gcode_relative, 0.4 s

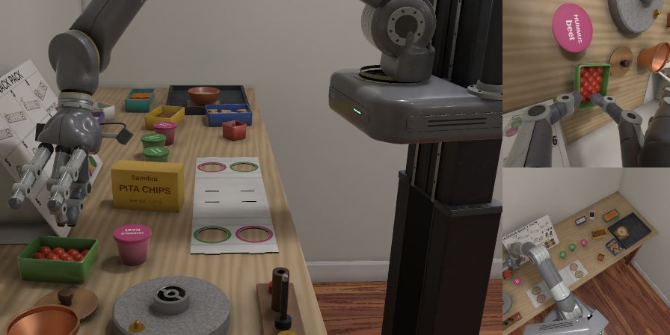R 685 90 89, 14 41 -90, 29 85 43, 16, tips 0 -21 175, 30 125 156, 0 18 178, -30 125 156. Base. Camera 596 1053 521, -22 -91 -35, -97 23 2

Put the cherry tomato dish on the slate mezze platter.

G91 G1 X-0.5 Y1.3 Z-10.0 A0.0 B0.0 C0.0 S15.9
